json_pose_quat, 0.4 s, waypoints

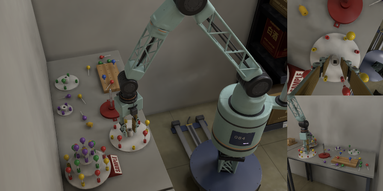R 245 -621 51, 0 0 -100, -62 79 0, 44. Base. Camera 1372 -430 1397, -72 -7 -69, -11 99 0
{"arm": {"position": [0.245, -0.621, 0.051], "rotation": [0.002, -0.326, 0.945, 0.001], "gripper": 0.044}, "base": [0.000, 0.000, 0.000]}

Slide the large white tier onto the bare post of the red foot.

{"arm": {"gripper": 0.005}}
